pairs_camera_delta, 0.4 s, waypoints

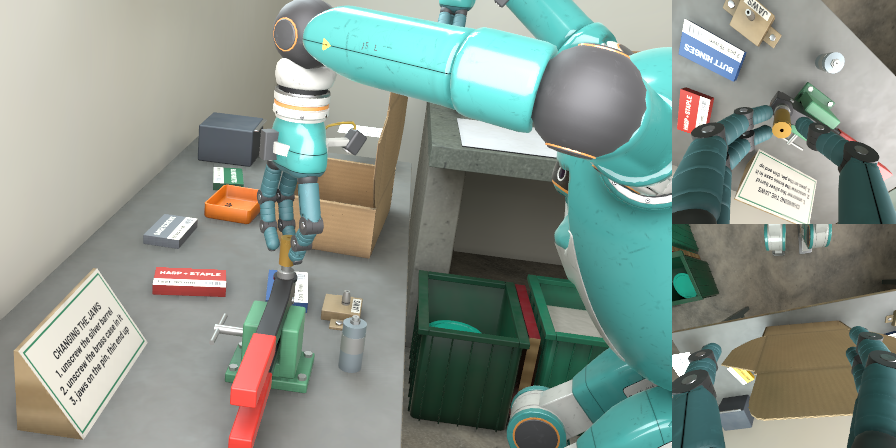R 178 -252 1280, -10 93 35, -23 32 -92, 126, tips 0 -75 146, 12 74 147, -12 74 147. L -53 22 906, -10 93 36, 45 36 -81, 23, tips 0 21 145, 12 -19 146, -12 -19 146. Base. Camera 480, 10 -93 -35

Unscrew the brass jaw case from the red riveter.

L: position x=-2 y=-1 z=-1 rotation rx=-5.4 ry=+48.2 rz=+18.8 grip=-5 thumb thumb_x=+0 thumb_y=-4 thumb_z=+0 index index_x=+0 index_y=+5 index_z=+0 middle middle_x=+0 middle_y=+4 middle_z=+0 | base forward=+0 left=+0 turn_left=+0.0
